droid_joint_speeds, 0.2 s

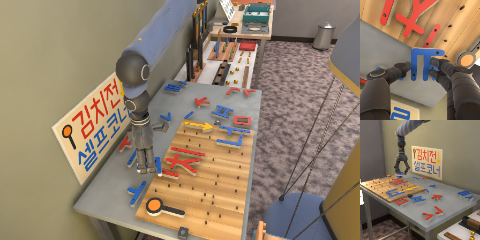R joints 87 9 -109 75 -69 2 59, 836 77 80, 1 3 -100, -14 99 3, 40, tips 0 -31 176, 15 32 178, -15 32 178. Torso joints 822. Base. Camera 685 655 724, 4 -78 -62, -100 0 -5

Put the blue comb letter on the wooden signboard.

[0.10, 0.27, -0.13, 0.82, 0.11, -0.14, -0.55, 0.83, 0.000, 0.000, 0.000, 0.000, 0.000, 0.000, 0.000, 0.000, 0.000, 0.000, 0.000, 0.000, 0.00]
